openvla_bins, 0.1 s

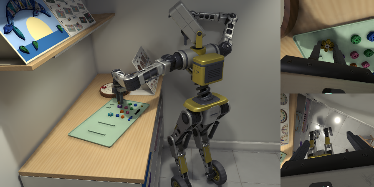R 408 -405 1953, 7 90 44, 90 -25 36, 110. L -143 54 1748, 7 90 44, 62 31 -73, 34. Base. Camera 823, -7 -90 -44

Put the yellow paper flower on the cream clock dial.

128 128 128 128 128 128 255 127 119 124 128 128 128 72 128 128 128
